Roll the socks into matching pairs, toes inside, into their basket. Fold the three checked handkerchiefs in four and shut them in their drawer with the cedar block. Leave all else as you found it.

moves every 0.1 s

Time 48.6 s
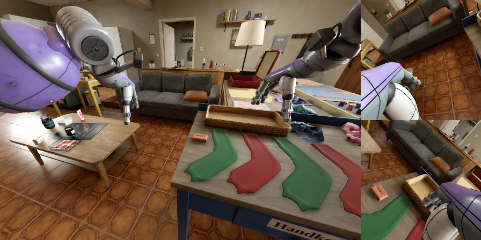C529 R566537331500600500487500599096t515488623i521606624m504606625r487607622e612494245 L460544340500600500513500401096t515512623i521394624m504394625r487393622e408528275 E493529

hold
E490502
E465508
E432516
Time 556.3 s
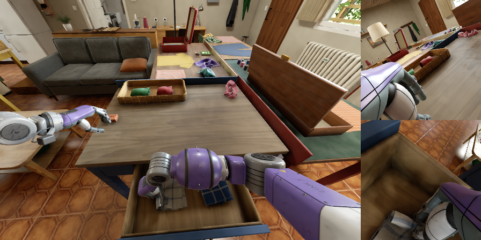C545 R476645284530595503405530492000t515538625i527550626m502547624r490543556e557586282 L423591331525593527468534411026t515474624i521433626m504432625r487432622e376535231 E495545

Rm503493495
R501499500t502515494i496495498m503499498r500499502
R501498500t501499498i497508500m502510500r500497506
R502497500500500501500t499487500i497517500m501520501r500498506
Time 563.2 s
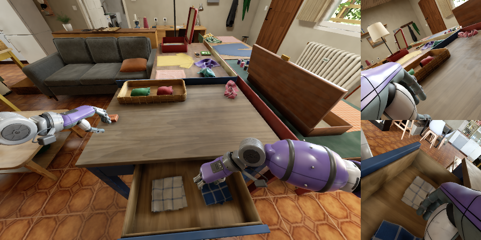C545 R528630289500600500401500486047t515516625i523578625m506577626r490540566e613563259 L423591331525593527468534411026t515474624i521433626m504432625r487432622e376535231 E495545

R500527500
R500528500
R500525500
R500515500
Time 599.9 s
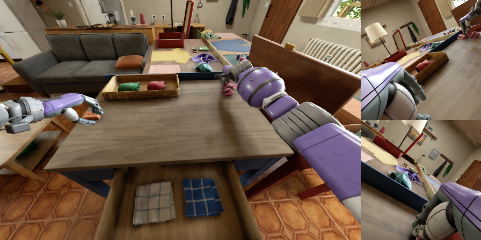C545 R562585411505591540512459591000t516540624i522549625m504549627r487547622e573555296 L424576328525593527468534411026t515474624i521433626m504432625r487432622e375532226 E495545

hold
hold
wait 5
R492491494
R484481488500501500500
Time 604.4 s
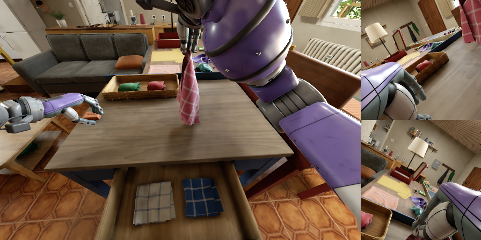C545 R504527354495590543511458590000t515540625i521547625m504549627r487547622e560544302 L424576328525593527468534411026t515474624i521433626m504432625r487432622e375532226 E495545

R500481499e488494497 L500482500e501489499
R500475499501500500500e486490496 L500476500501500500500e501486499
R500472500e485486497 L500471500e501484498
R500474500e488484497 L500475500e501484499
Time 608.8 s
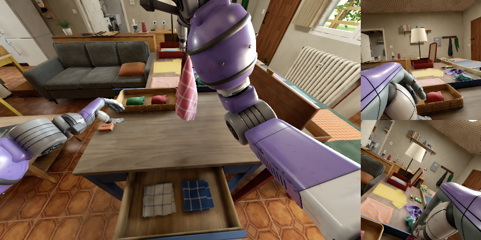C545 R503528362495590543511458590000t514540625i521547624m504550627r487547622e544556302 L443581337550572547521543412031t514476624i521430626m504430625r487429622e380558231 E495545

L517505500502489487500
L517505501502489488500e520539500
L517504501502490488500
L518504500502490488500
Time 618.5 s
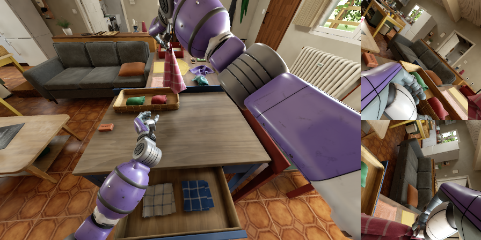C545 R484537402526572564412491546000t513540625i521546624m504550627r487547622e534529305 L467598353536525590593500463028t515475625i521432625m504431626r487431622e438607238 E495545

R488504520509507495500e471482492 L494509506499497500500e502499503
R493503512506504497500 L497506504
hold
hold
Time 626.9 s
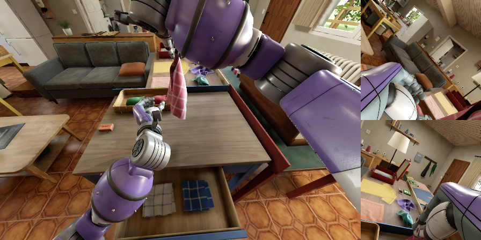C545 R494534366502590545531457585000t513541625i521546624m504550627r487547622e555528306 L478569340538518591592499461028t515475625i521432625m504431626r487431622e438604246 E495545

hold
R500500500500500500500
hold
hold
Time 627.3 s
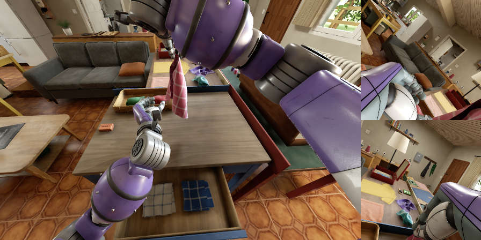C545 R494535366502590545532457585000t513541625i521546624m504550627r487547622e555528306 L479569340539518590592500461028t515475625i521432625m504431626r487431622e439604246 E495545

hold
hold
hold
hold
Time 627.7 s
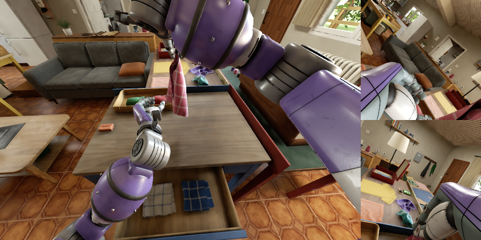C545 R494535366502590545531457585000t513541625i521546624m504550627r487547622e555528306 L479569340539518590592500461028t515475625i521432625m504431626r487431622e439604246 E495545

hold
hold
hold
hold
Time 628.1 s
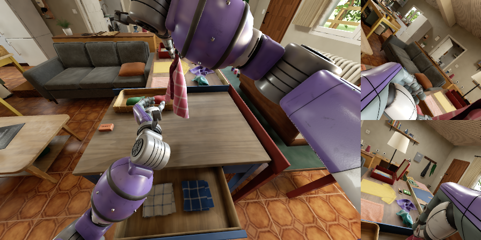C545 R494534366502590545531457585000t513541625i521546624m504550627r487547622e555528306 L479569340539518590592500461028t515475625i521432625m504431626r487431622e439604246 E495545

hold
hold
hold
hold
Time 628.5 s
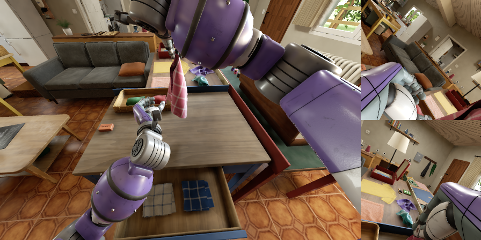C545 R494534366502590545531457585000t513541625i521546624m504550627r487547622e555528306 L479569340539518590592500461028t515475625i521432625m504431626r487431622e439604246 E495545

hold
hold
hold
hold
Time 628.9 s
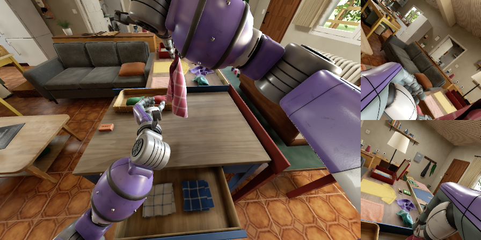C545 R494534366502590545531457585000t513541625i521546624m504550627r487547622e555528306 L479569340539518590592500461028t515475625i521432625m504431626r487431622e439604246 E495545

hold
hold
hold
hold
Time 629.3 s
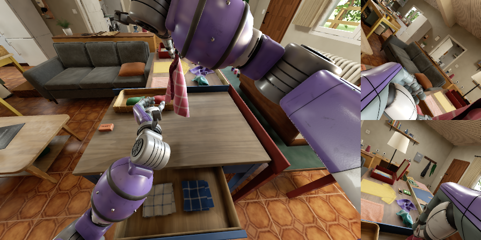C545 R494534366502590545531457585000t513541625i521546624m504550627r487547622e555528306 L479569340539518590592500461028t515475625i521432625m504431626r487431622e439604246 E495545

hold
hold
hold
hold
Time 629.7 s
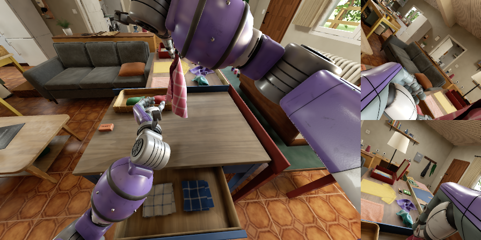C545 R494534366502590545531457585000t513541625i521546624m504550627r487547622e555528306 L479569340539518590592500461028t515475625i521432625m504431626r487431622e439604246 E495545

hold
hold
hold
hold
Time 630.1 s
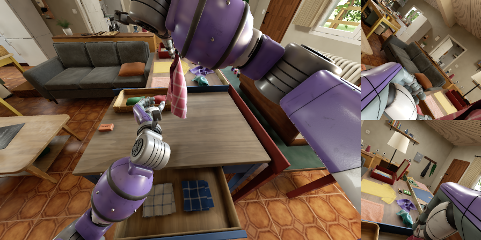C545 R494534366502590545531457585000t513541625i521546624m504550627r487547622e555528306 L479569340539518590592500461028t515475625i521432625m504431626r487431622e439604246 E495545

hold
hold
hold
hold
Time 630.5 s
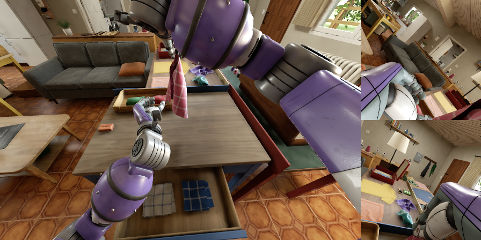C545 R494534366502590545531457585000t513541625i521546624m504550627r487547622e555528306 L479569340539518590592500461028t515475625i521432625m504431626r487431622e439604246 E495545

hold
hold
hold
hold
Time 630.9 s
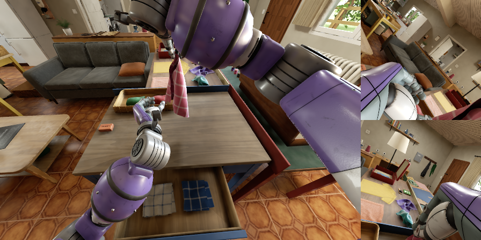C545 R494534366502590545531457585000t513541625i521546624m504550627r487547622e555528306 L479569340539518590592500461028t515475625i521432625m504431626r487431622e439604246 E495545

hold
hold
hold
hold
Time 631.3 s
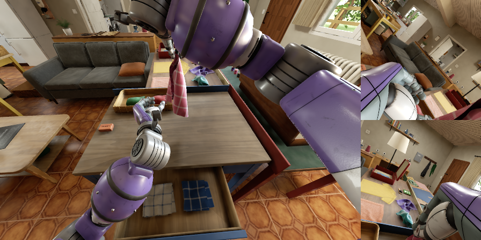C545 R494534366502590545531457585000t513541625i521546624m504550627r487547622e555528306 L479569340539518590592500461028t515475625i521432625m504431626r487431622e439604246 E495545

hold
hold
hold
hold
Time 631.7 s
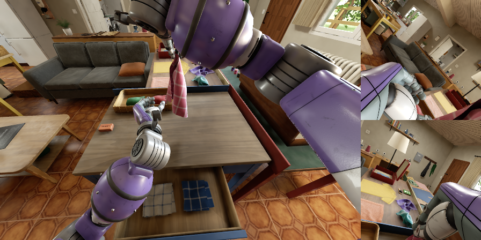C545 R494534366502590545531457585000t513541625i521546624m504550627r487547622e555528306 L479569340539518590592500461028t515475625i521432625m504431626r487431622e439604246 E495545

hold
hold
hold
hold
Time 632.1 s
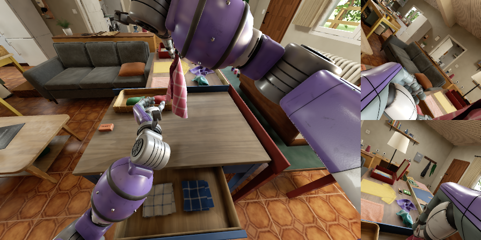C545 R494534366502590545531457585000t513541625i521546624m504550627r487547622e555528306 L479569340539518590592500461028t515475625i521432625m504431626r487431622e439604246 E495545

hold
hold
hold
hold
L500510505501501500500
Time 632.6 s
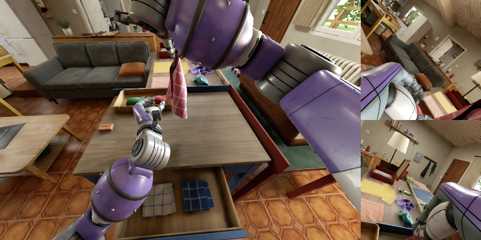C545 R494534366502590545531457585000t513541625i521546624m504550627r487547622e555528306 L479569341539517590592500460028t515475625i521432625m504431626r487431622e439604246 E495545

L500519511501503499500
L500523514501503499500
L500524514502503499500e491500496
L500524513502503500500e491499497
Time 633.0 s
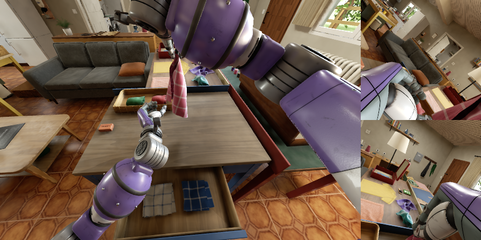C545 R494534366502590545531457585000t513541625i521546624m504550627r487547622e555528306 L479579346543515589590500456028t515475625i521432625m504431626r487431622e436604243 E495545

L500522512501503500500e494499498
L500514507
hold
L500500500
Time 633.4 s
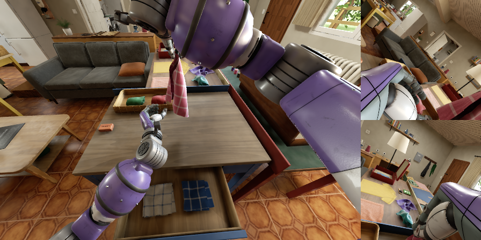C545 R494534366502590545531457585000t513541625i521546624m504550627r487547622e555528306 L479584349545514588589500455028t515475625i521432625m504431626r487431622e434604243 E495545

hold
hold
hold
hold
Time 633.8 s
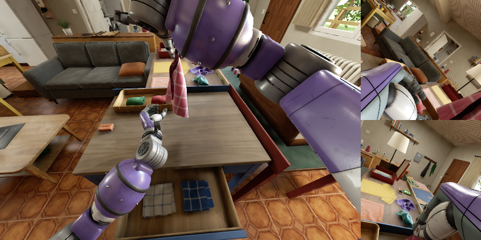C545 R494534366502590545531457585000t513541625i521546624m504550627r487547622e555528306 L479584349545514588589500455028t515475625i521432625m504431626r487431622e434604243 E495545

hold
hold
hold
hold
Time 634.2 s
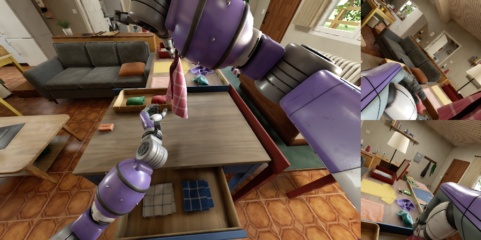C545 R494534366502590545531457585000t513541625i521546624m504550627r487547622e555528306 L479584349545514588589500455028t515475625i521432625m504431626r487431622e434604243 E495545

hold
hold
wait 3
L504499505500498500500
L508499510500495500500
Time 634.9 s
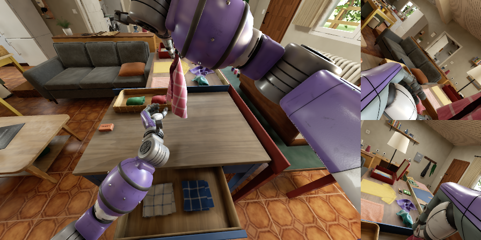C545 R494534366502590545531457585000t513541625i521546624m504550627r487547622e555528306 L480584351543514589590500456028t515475625i521432625m504431626r487431622e436604244 E495545

L510499512500494500500
L510499511500494500500
L509499511500494500500
L509500511500493500500
